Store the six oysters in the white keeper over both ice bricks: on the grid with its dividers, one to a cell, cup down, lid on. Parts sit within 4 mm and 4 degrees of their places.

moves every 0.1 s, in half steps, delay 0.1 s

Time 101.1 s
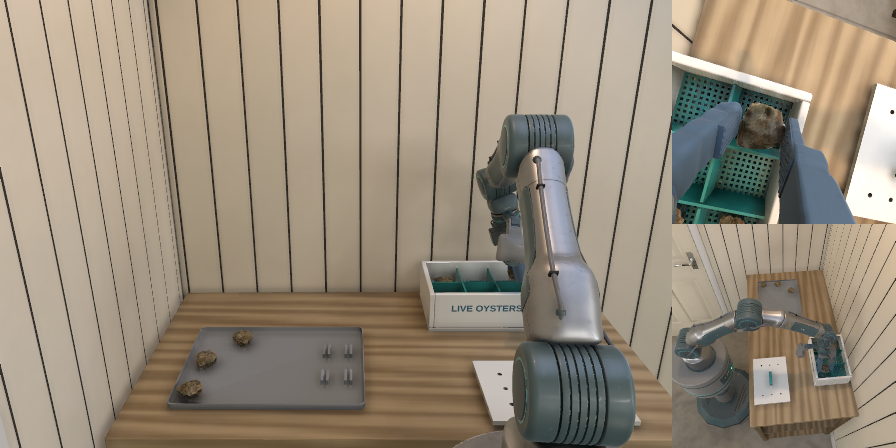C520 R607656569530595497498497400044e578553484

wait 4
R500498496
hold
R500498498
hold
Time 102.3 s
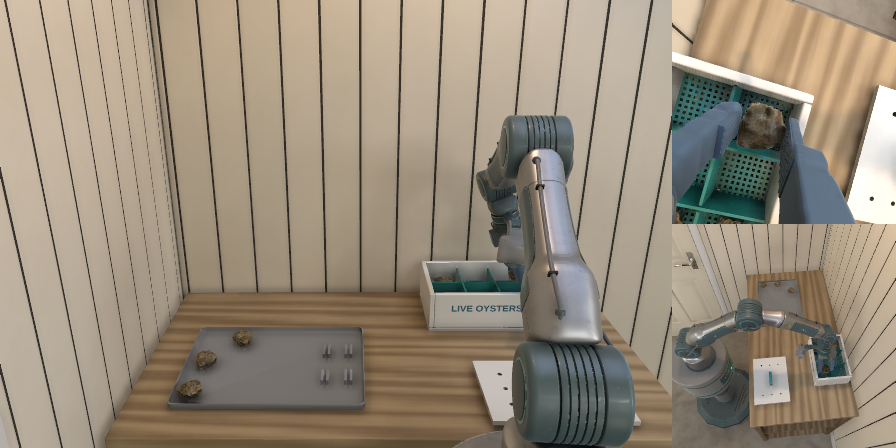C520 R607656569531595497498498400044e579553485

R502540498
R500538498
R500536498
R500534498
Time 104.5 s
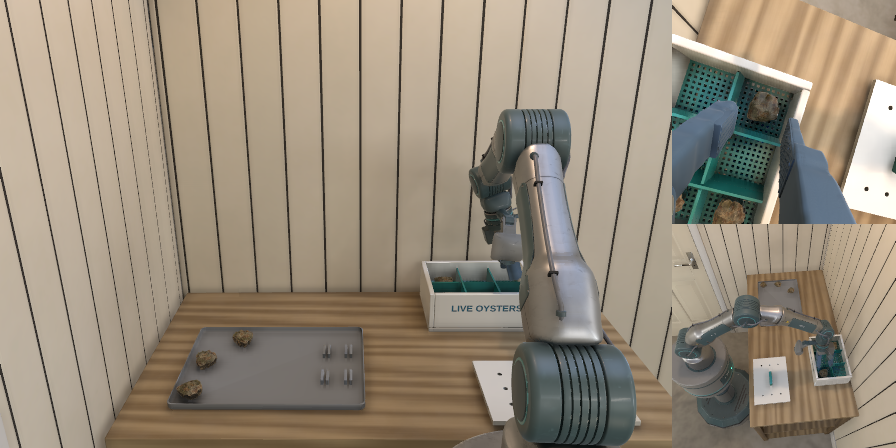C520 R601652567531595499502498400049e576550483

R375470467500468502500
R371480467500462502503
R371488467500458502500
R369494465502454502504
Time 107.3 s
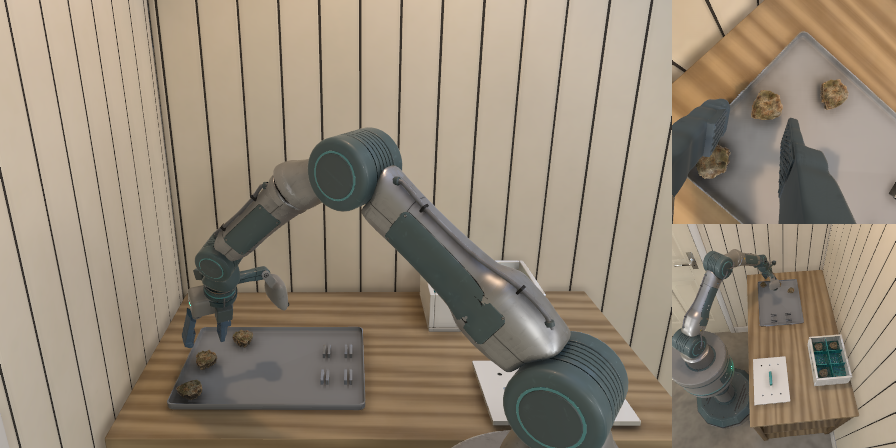C520 R431666524483591538591500541056e505552452

hold
hold
R499514506502498502500
R496532515502496502500
R494548519500496500500
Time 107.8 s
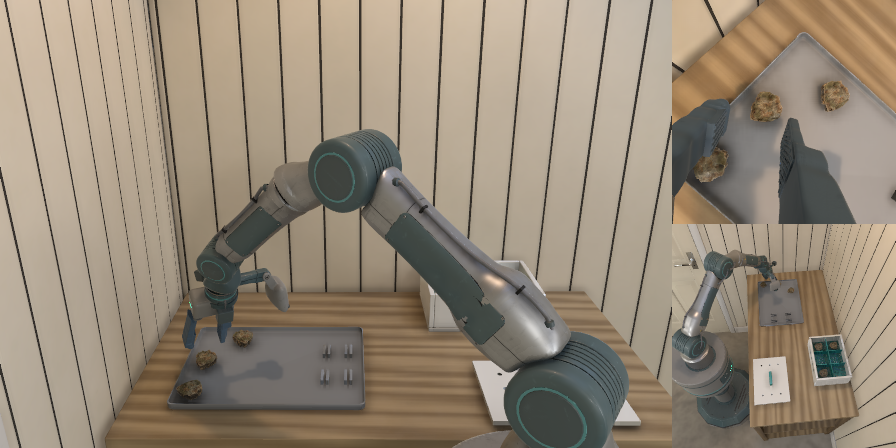C520 R430668526482590539591500542056e505553453

R490550521500496500500
R490546517
R492536515
R493528511
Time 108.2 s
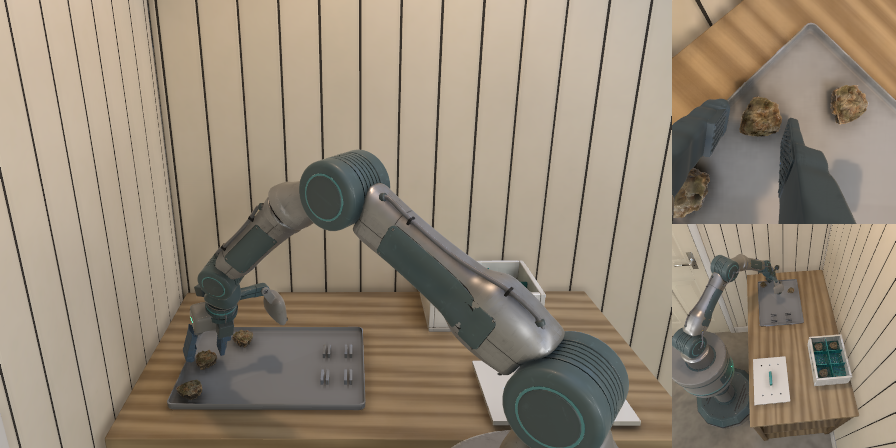C520 R428679530481591538590500544056e501561458

R495522507
R496512502
R500504500
hold
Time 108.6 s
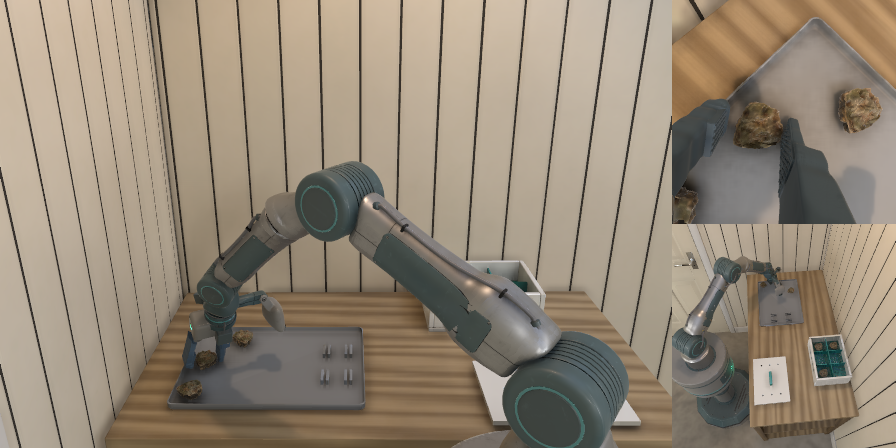C520 R427684532481591538590500544056e499566460

hold
R500496498500500502482
hold
R502496498
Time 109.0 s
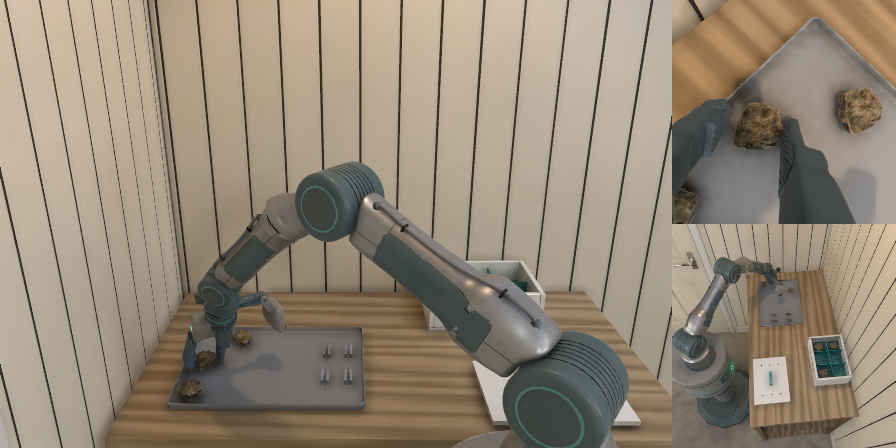C520 R427684532480590538590501544056e499567460

hold
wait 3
R502496498500500500490
hold
hold
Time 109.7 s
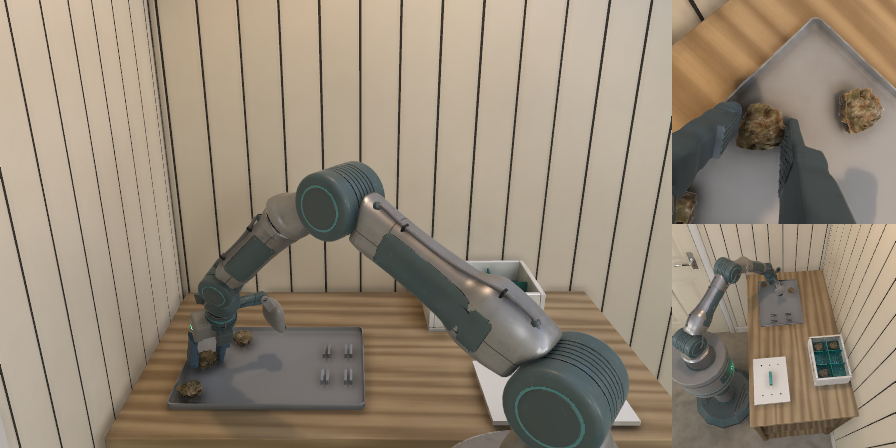C520 R427684532481590538590501544045e499566460

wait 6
R502496496
hold
hold
R502496498
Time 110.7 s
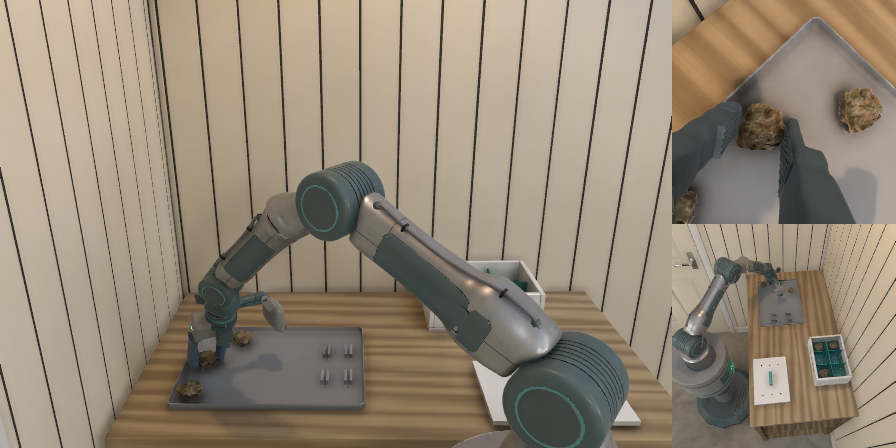C520 R427684532481590538590501544045e499566460

R502494498
R502480498
R504464500
R517442504502502500500
R535430510500508500500
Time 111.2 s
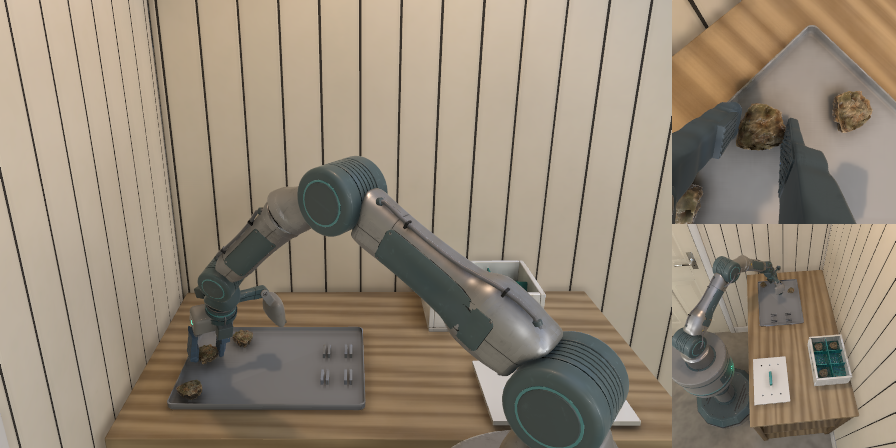C520 R428679532481590538590501544045e500564459

R567428522500516500500
R595436533500526500500
R612446541500534500500
R618456542500538498500
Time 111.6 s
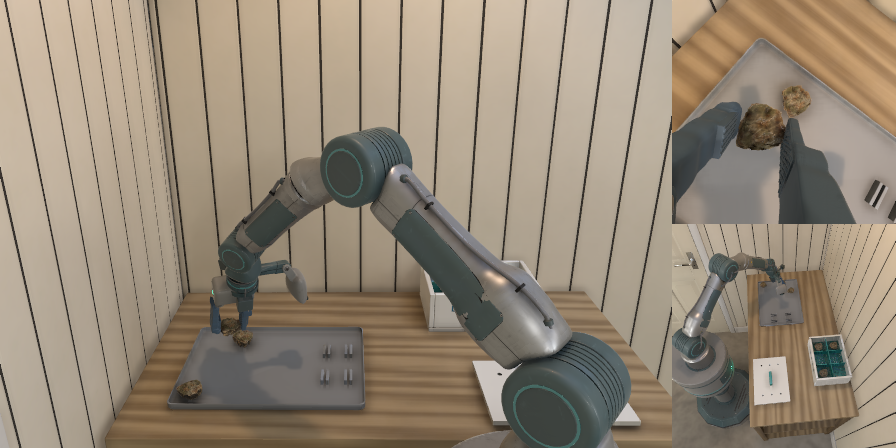C520 R443665538486590541595501531045e509553458

R620464542500544498500
R620468542500548498500
R622472544500550498500
R624474543500554498500
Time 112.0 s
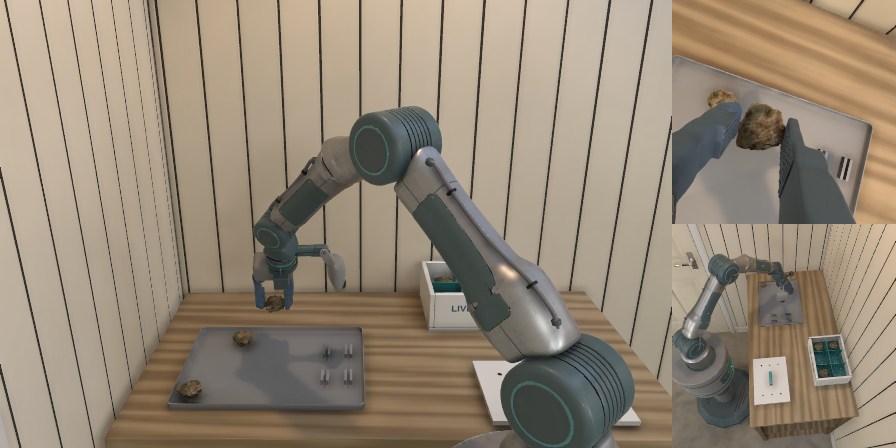C520 R469658548500590543600501499045e519546460

R626478543500556498500
R624478543502558500500
R624480543502560500500
R624482541500560498500
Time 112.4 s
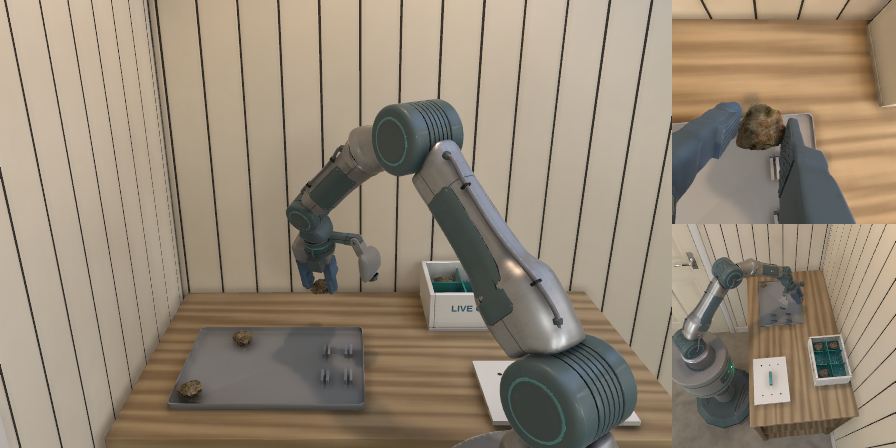C520 R495654558517591539591501458045e528544465

R624486541500560498500
R624488541500558500500
R624490539500556500500
R624488539502556498500
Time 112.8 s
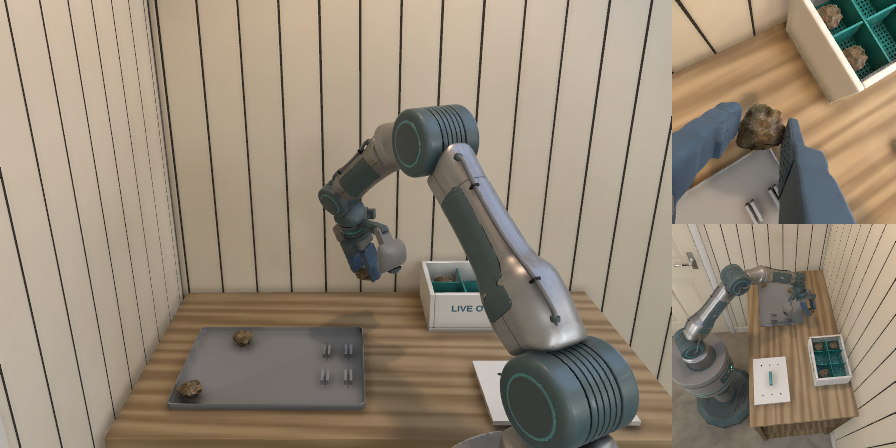C520 R521651568532591527564500423045e536547472

R622490540502554498500
R622492540500550500500
R622496540500546500500
R622498540502542498500
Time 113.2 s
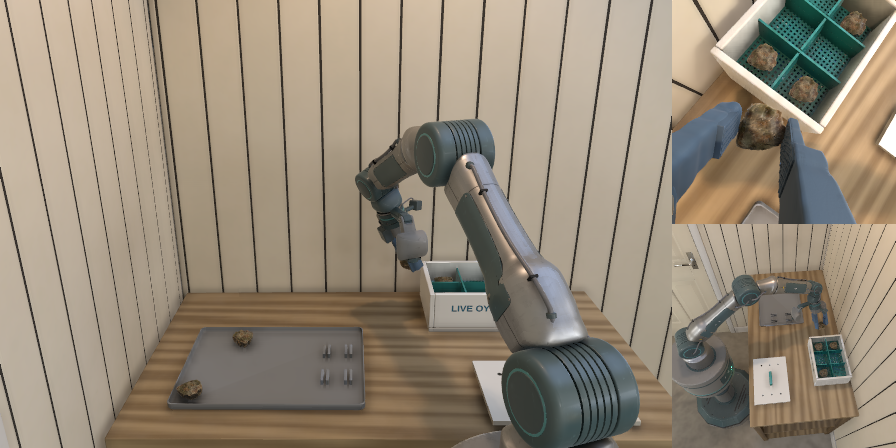C520 R547650577540591512530500405045e545554482

R620500540502538498500
R620502540502532500500
R616508540502524500500
R605514536502516498500
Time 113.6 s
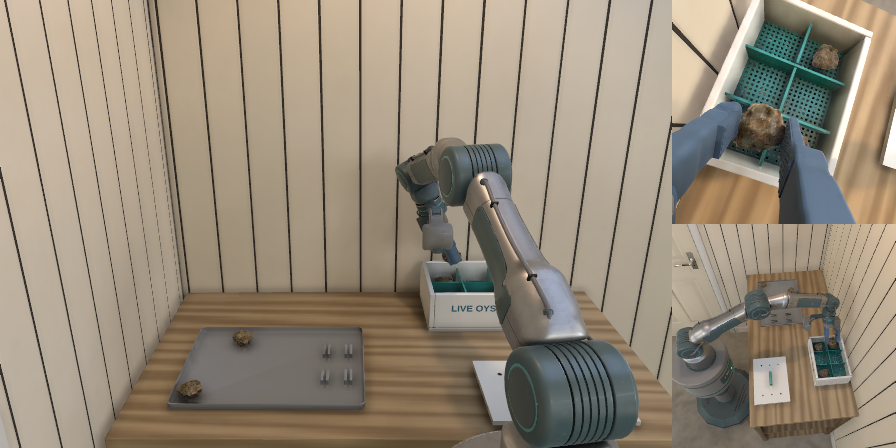C520 R573651587542591501503500400045e557567493

R576520525
R544520515
R519510504
R506502497500500500500
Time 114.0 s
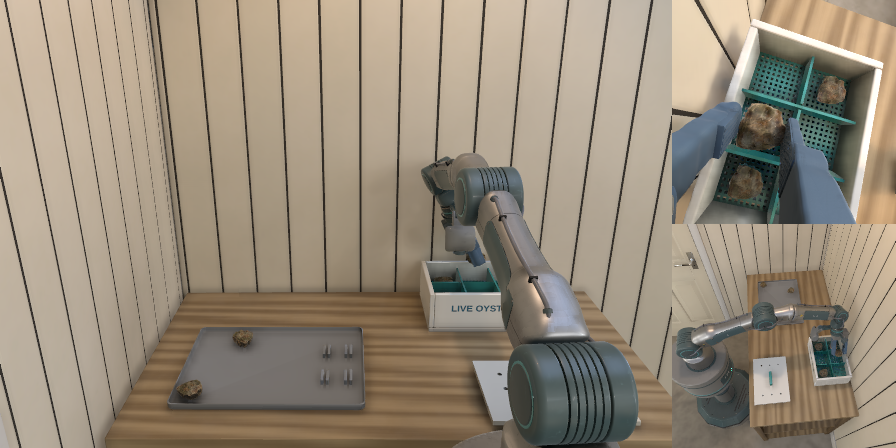C520 R587656593542591499498500400045e565578499

hold
hold
R502514496
R500532496
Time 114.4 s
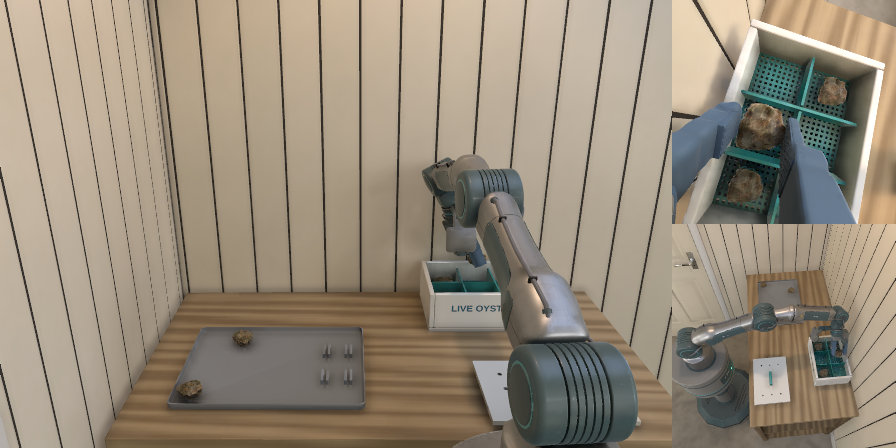C520 R587656593542591499498500400045e565579499

R500542496
R500542496
R502538496
R502534496
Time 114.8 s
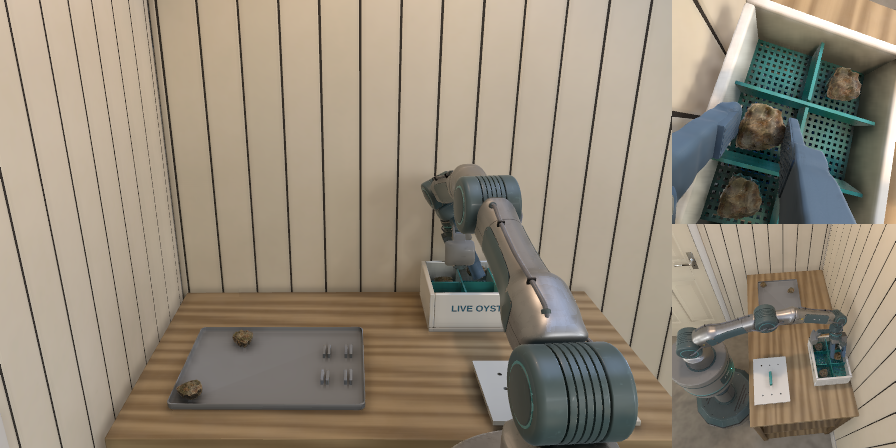C520 R587666592542591499498500400045e565583500

R501530494
R501524494
R499512494
R499504494500500500510
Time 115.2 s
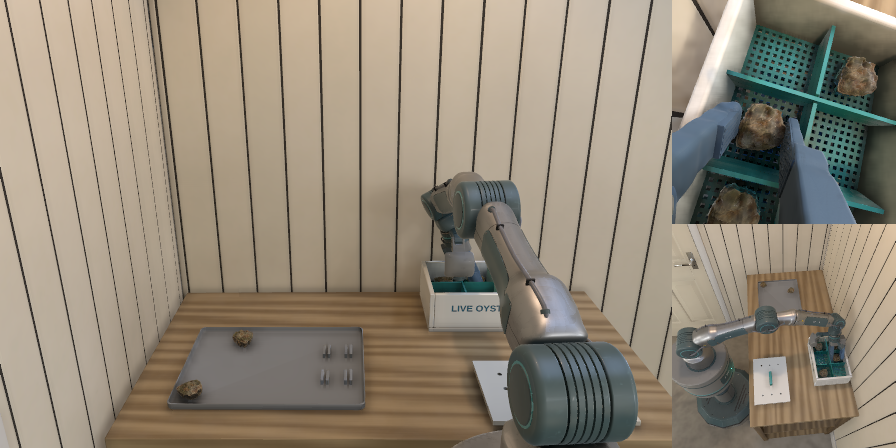C520 R587672592542591499498500400045e565585501

R502500496500500500503
R502498496
hold
hold
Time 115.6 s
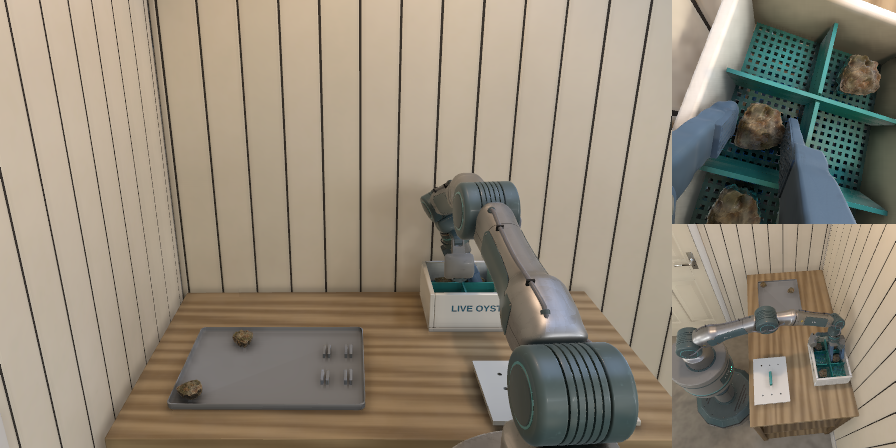C520 R587673592542591499498500400048e565586501

hold
hold
hold
hold
R502480496
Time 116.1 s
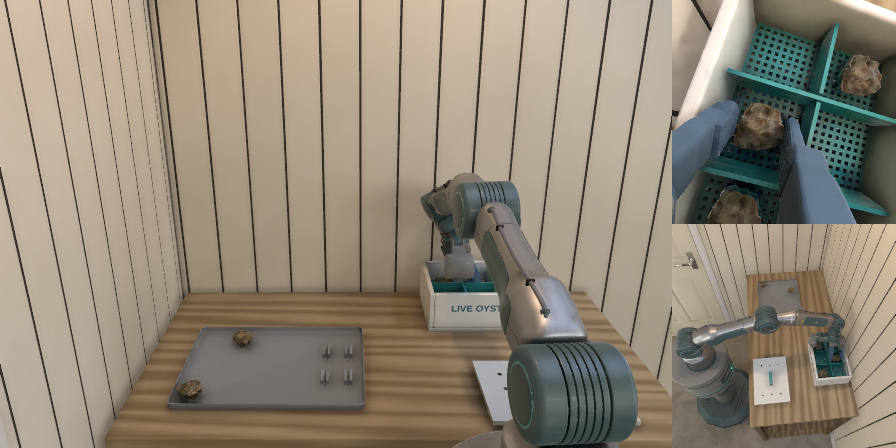C520 R587673592542591499498500400048e565586501

R502460496
R502442496
R499438494
R489430489500500502500
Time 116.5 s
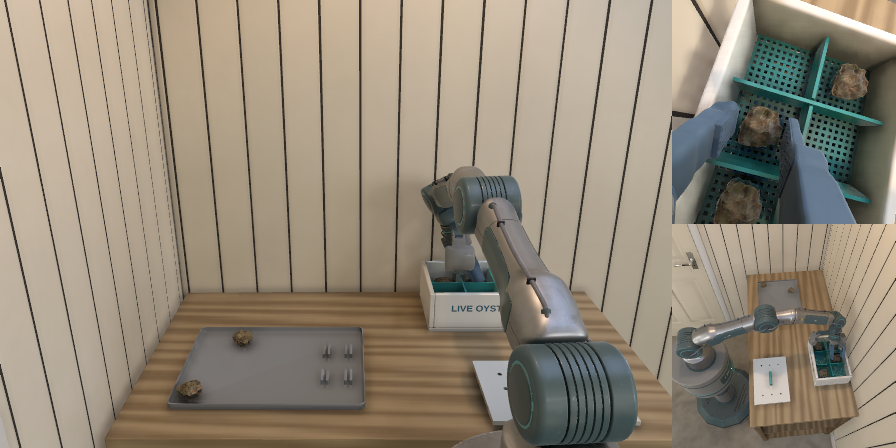C520 R587666592542591499498500400048e565582500

R474428481502498502500
R443434465502496504500
R413448446503492508500
R396464438503490512500
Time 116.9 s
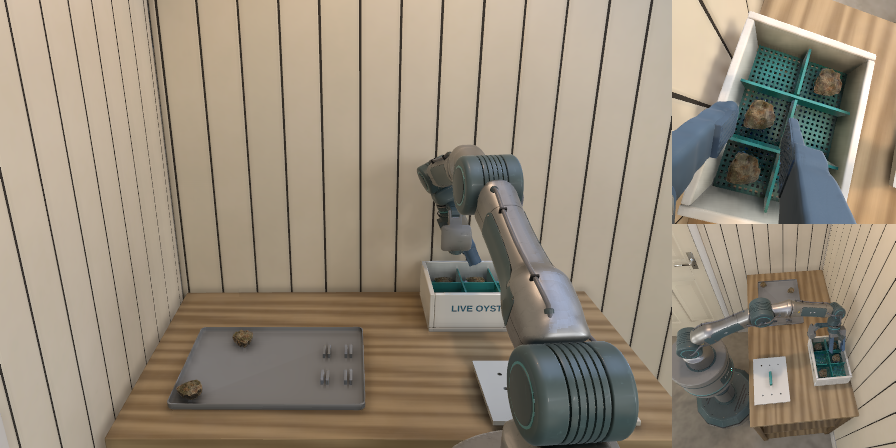C520 R581652588541591501500501400048e562570495

R391476435504488514503
R389486435502488514500
R387490435502486516504
R387494435500484518500
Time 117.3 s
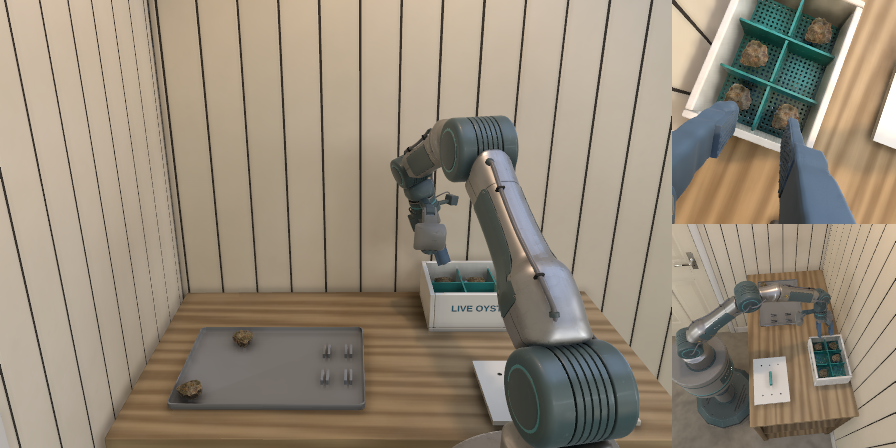C520 R558647575533594507508504400048e554552483

R389496435500484520500
R387500435499484522500
R387502435499482522500
R387504435496482521500
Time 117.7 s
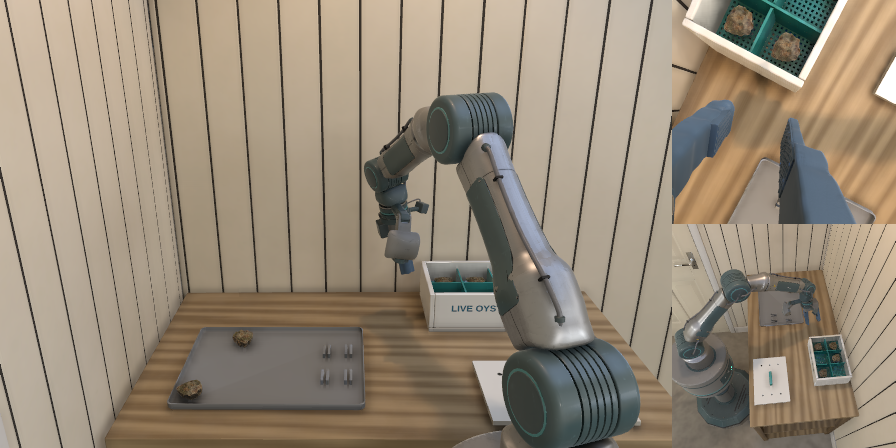C520 R533646561519598511519507402052e548541472

R387504433494482521503
R387506433493482523500
R387508433493482523504
R387508433490482521500
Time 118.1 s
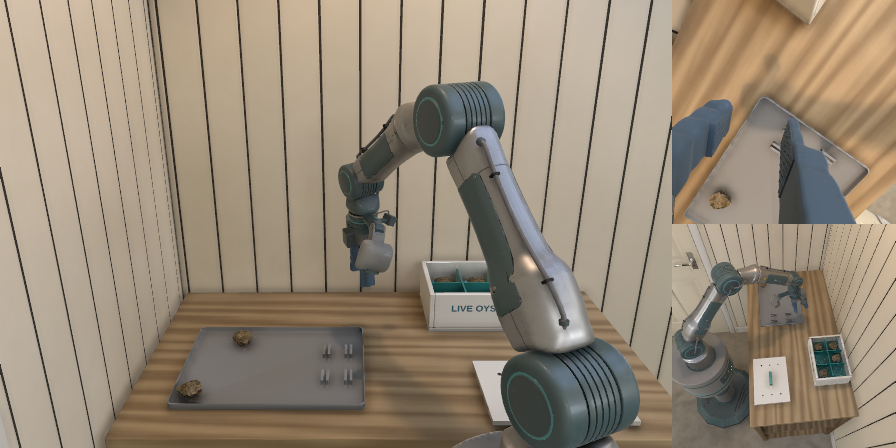C520 R509648547503600509531508405055e542537465

R385510433490482519500
R385512433488482520500
R387512433488482518500
R389514433488482516500
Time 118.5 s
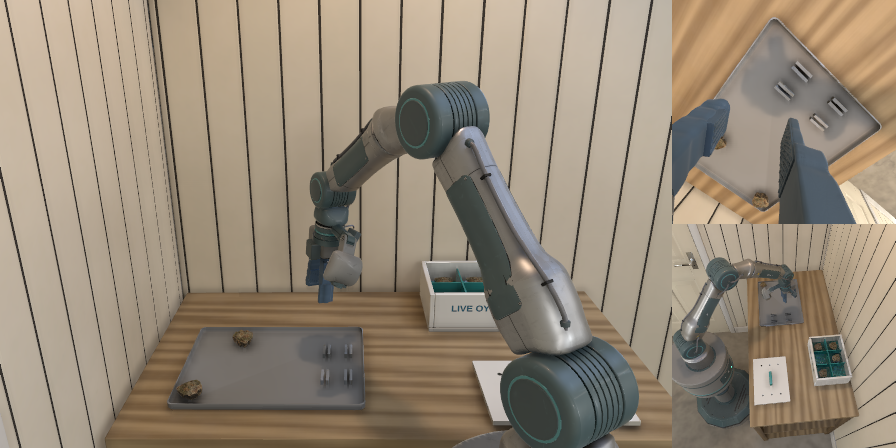C520 R485650533489599502542506409056e535537461

R389516431488484516500
R389518433488486514500
R389518433489486511500
R389522433489488511500
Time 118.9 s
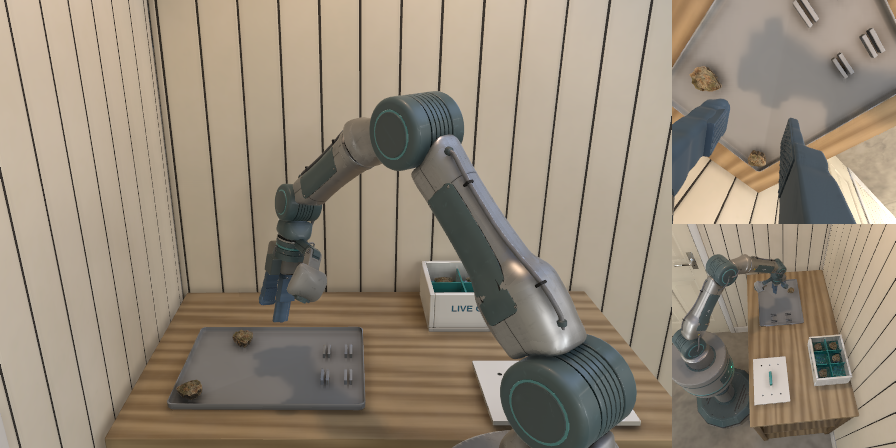C520 R461654518480598492552503414056e526541459

R391524435491490509500
R396528440493492507500
R407532445495494505500
R433532460
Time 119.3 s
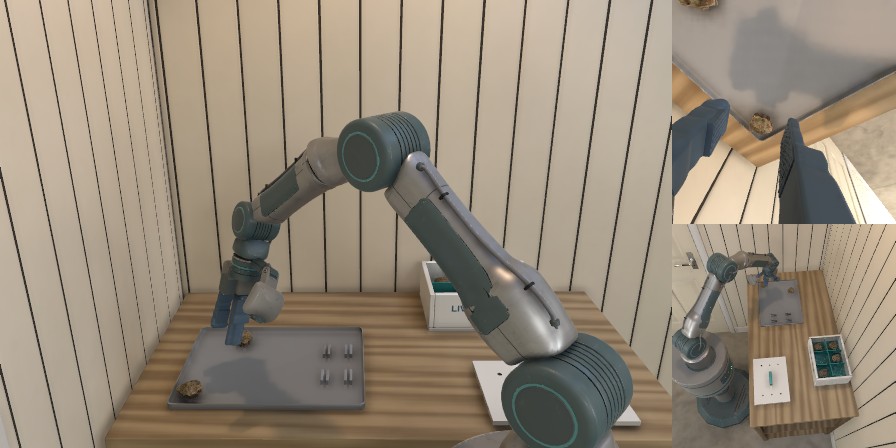C520 R439659505476596484558501419056e514548458

R461528475
R484516488
hold
R500496500
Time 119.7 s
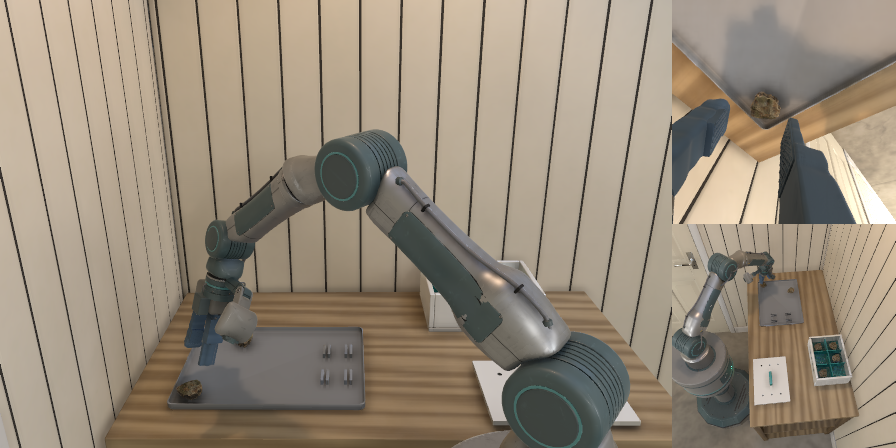C520 R429666499476595482559500419056e507554457

hold
R500500498
R497514494500506502500
R491530491500510502500
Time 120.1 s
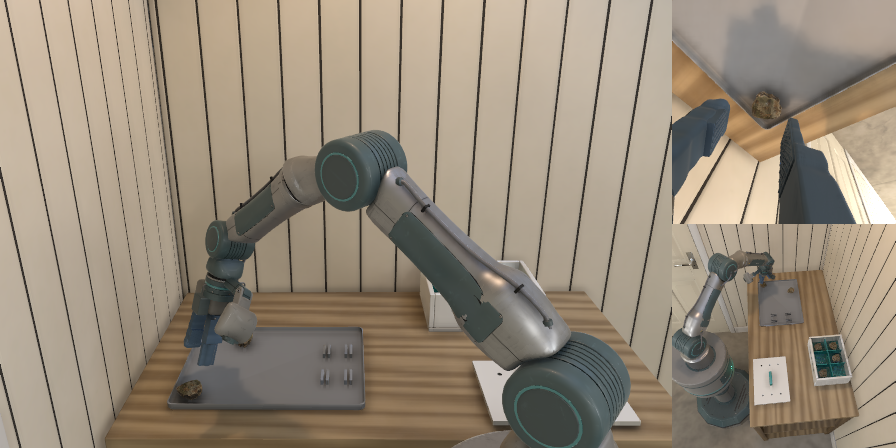C520 R428666499475595482559500419056e507554457

R487546490498510500500
R484552488498510500500
R487548490
R489538491
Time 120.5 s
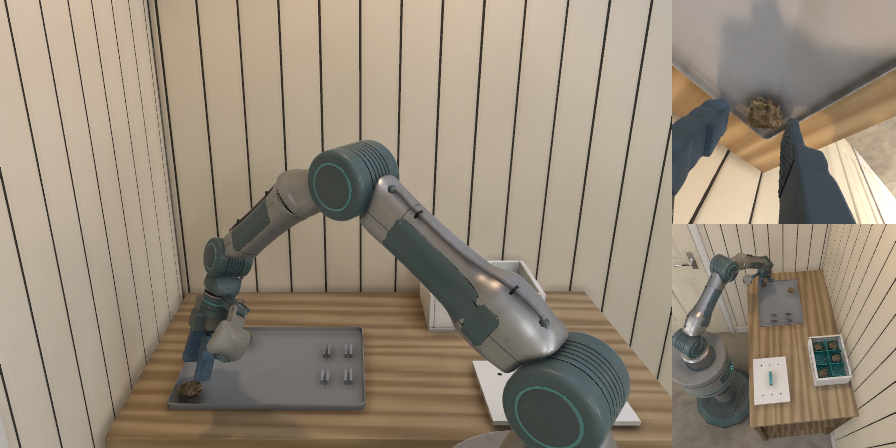C520 R425675497474595483553500415056e504559458

R491528493
R493524495
R496512497
R500504496
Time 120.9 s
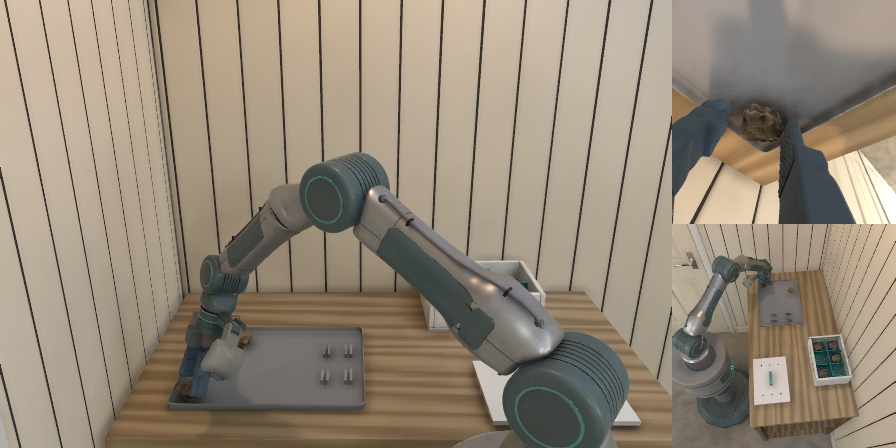C520 R423683496473595483552500415056e501563459

hold
R502498498
hold
R502498498500500500481
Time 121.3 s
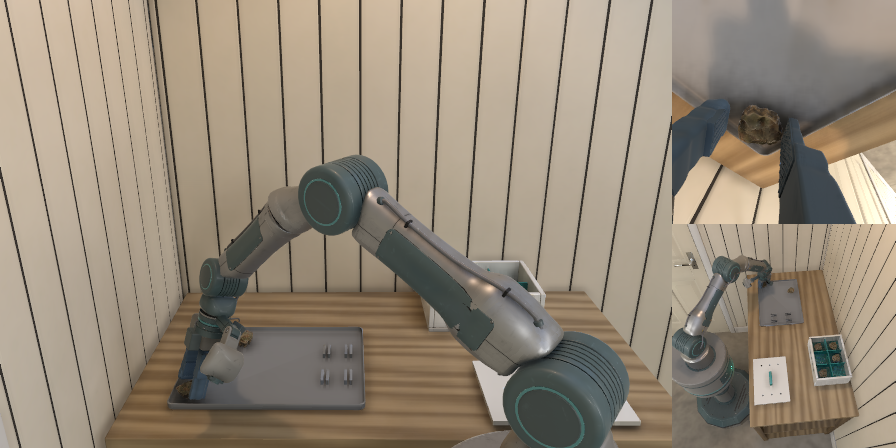C520 R423684496473595483552500415056e500564459

hold
hold
hold
hold
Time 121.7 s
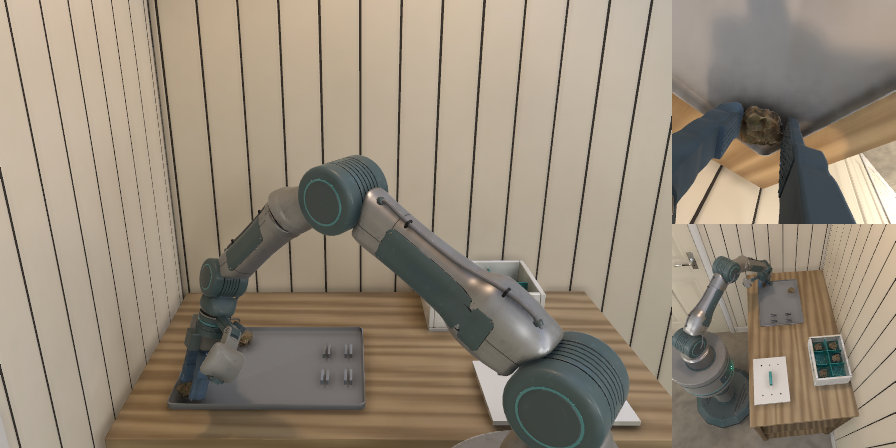C520 R423684496473595483552500415043e500564459

hold
R502496498502500500492
hold
hold
hold
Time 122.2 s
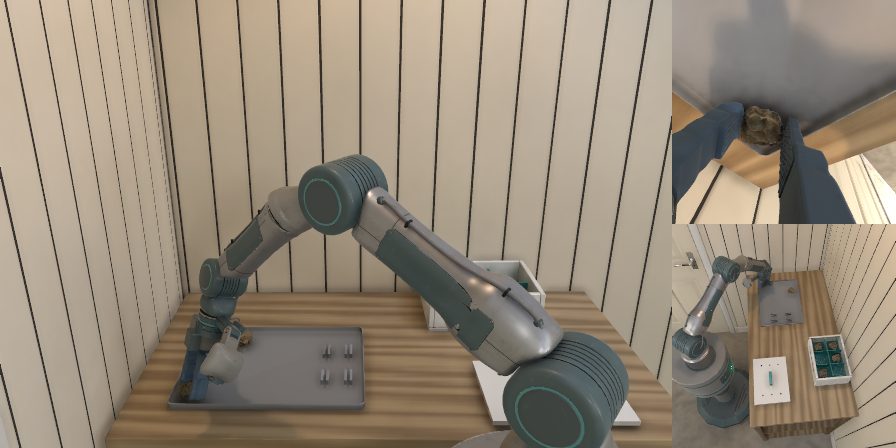C520 R423683496473595484552500415043e500564459

R502480498
R504460500
R521438506500502502500
R542428515
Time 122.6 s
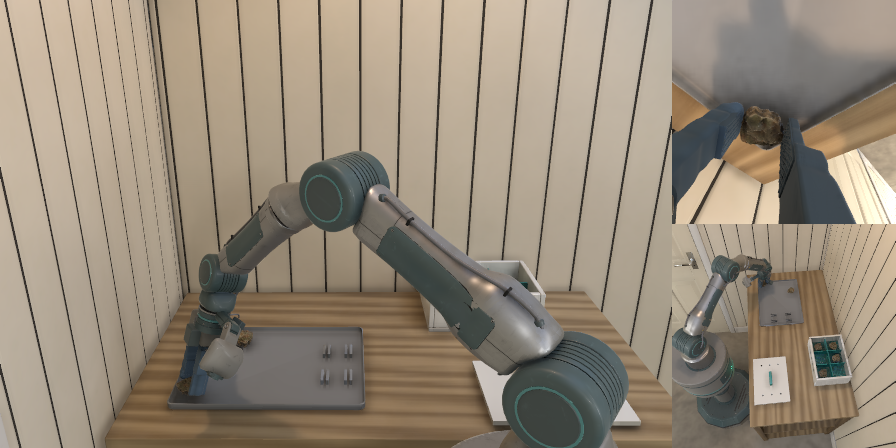C520 R423680496473595484552500415043e501561458

R574428529498504500500
R598436541498508498500
R612448547500510498500
R619458548500510498500
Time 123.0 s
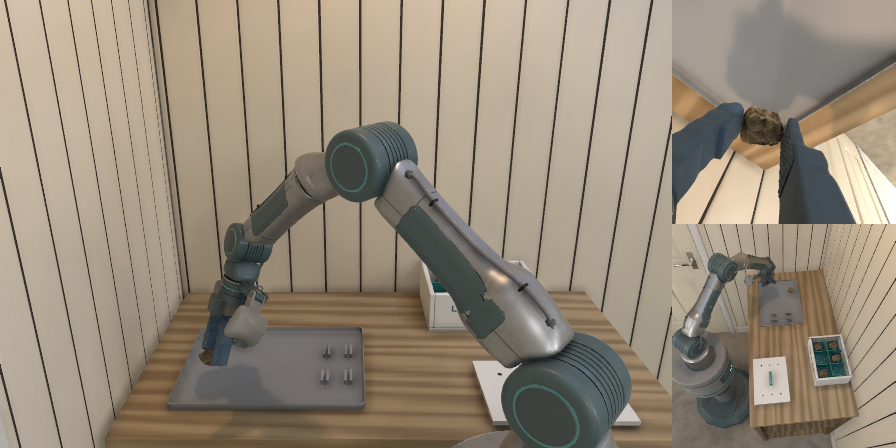C520 R437666503472595484549500413043e513549458

R621466548500512498500
R621470550500512498500
R621474550500514498500
R623476552500514498500
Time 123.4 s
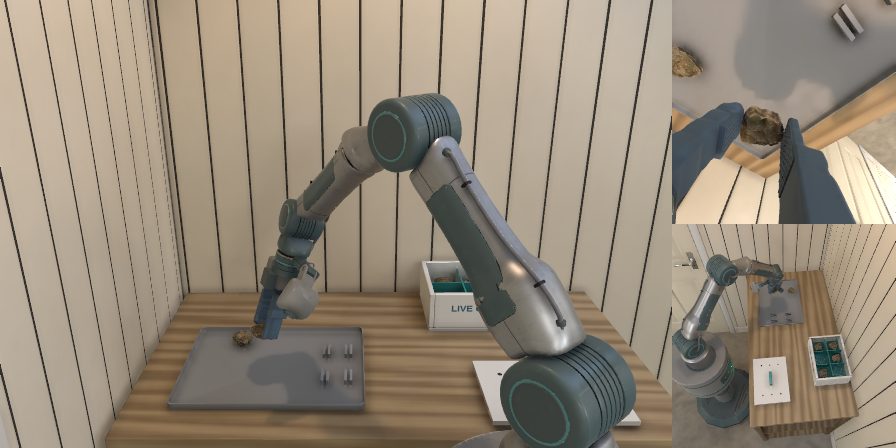C520 R463658514471595487541500409043e528540460

R623480552500516498500
R625482551500516498500
R623484554500516498500
R623484554500516498500
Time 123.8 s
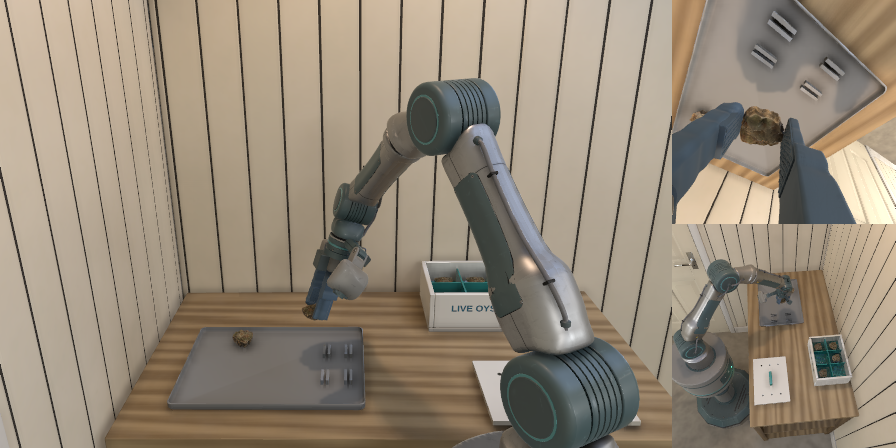C520 R489654526469595490531499405043e542535463

R623486554500516498500
R625488551500516498500
R625490551500516498500
R623490552500516498500
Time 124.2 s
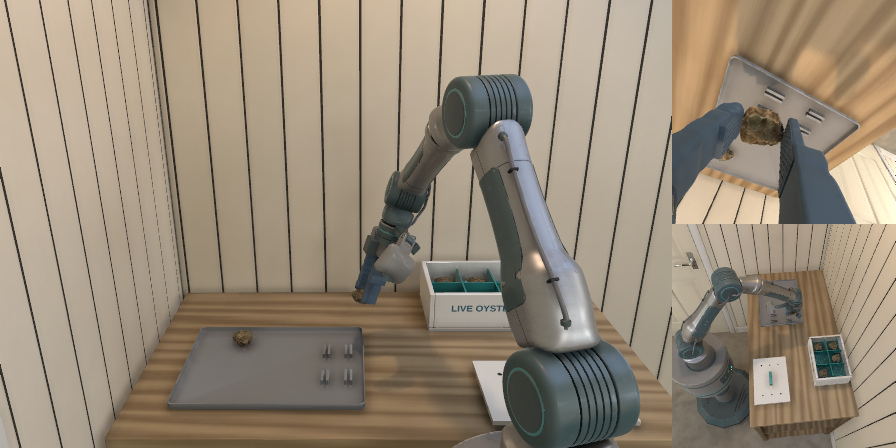C520 R515651537468595492519498402043e554535466

R623492552500514498500
R623494554500514498500
R625498553500514498500
R625498551500512498500
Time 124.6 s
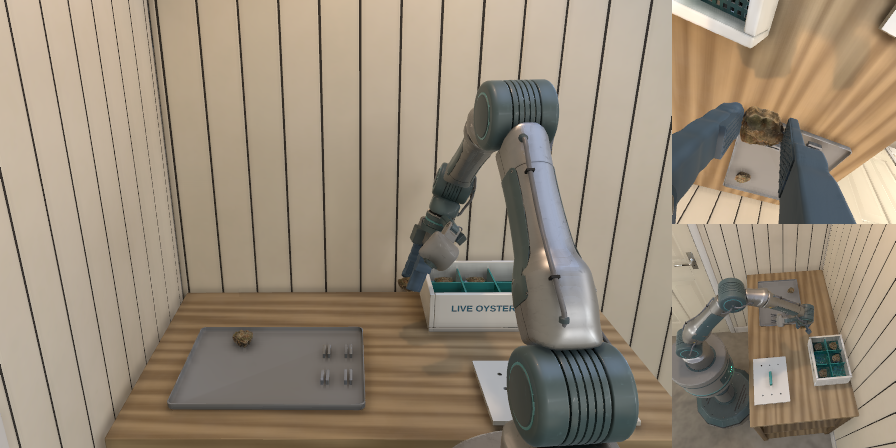C520 R541650549468595495508497400043e566538471

R623502552500510498500
R621504552500510500500
R619510550502508500500
R610514545
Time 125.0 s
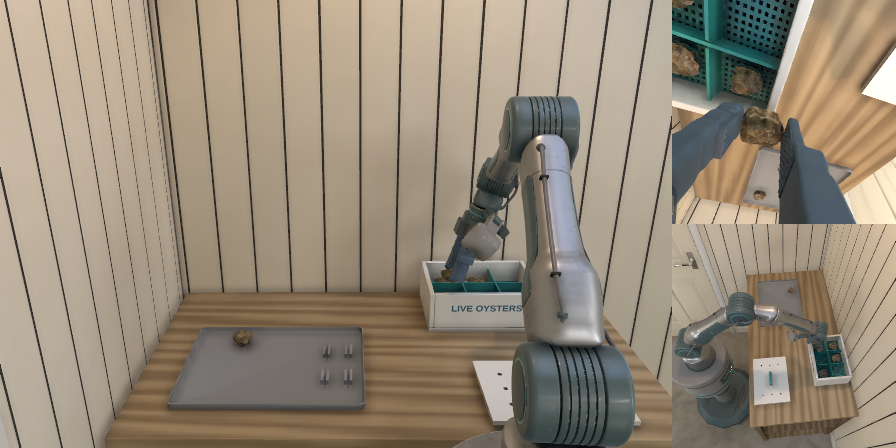C520 R568651561468595496500496400043e579546479

R580520531502502498500
R549522518
R519514508
R504502502
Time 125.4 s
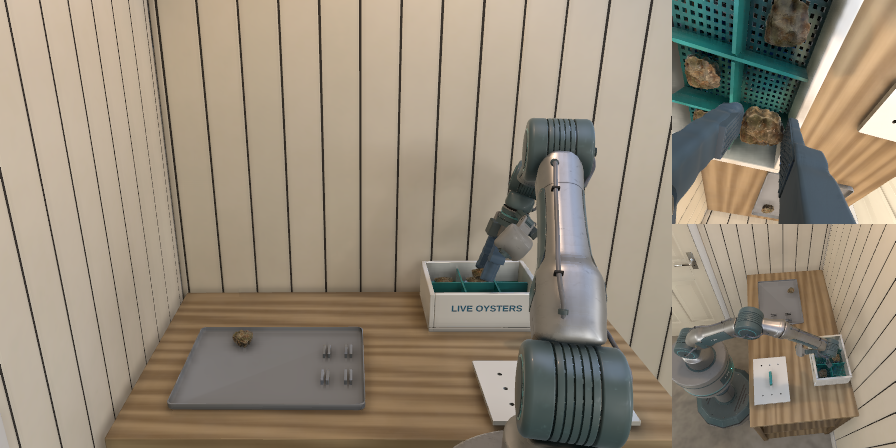C520 R586655569468595498498497400043e588555484

hold
hold
hold
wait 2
R498498498
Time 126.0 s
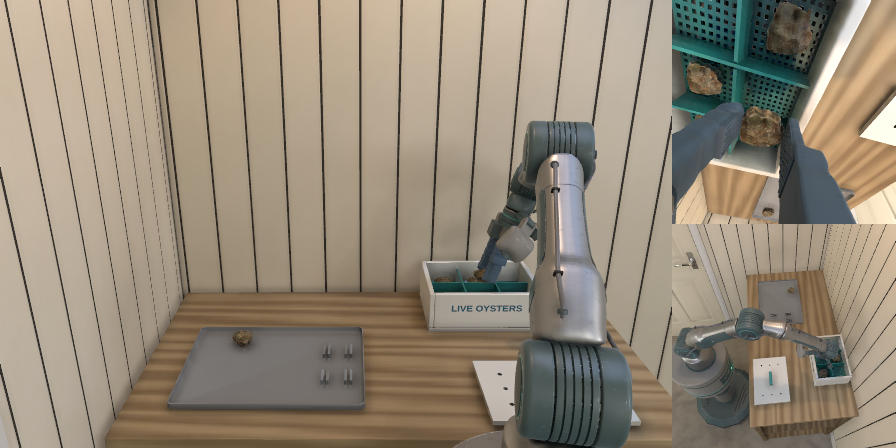C520 R586656570469595498498497400043e588556485

hold
hold
hold
R502514496
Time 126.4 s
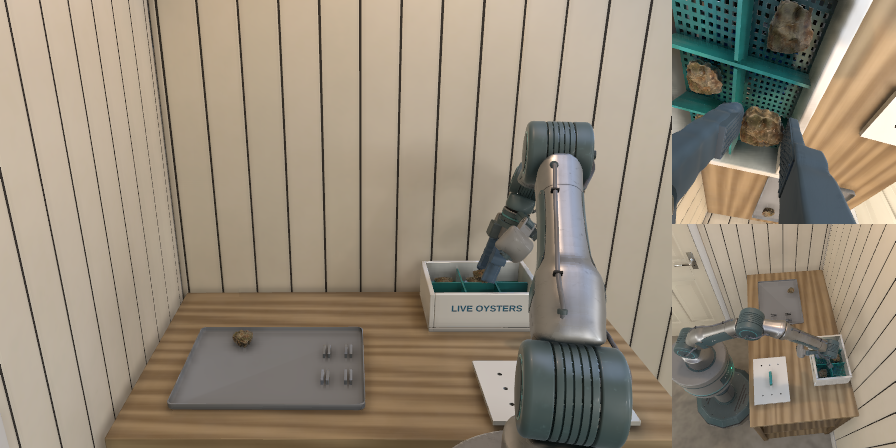C520 R586656570469595498498497400043e588556485

R502530496
R502540498
R502538498
R500538498
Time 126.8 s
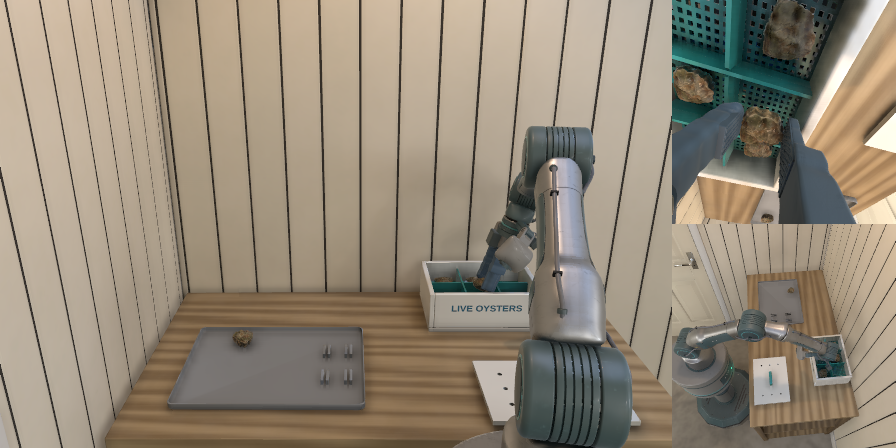C520 R586663570469595498498497400043e588558487

R500532498
R500528498
R500524496
R500514496
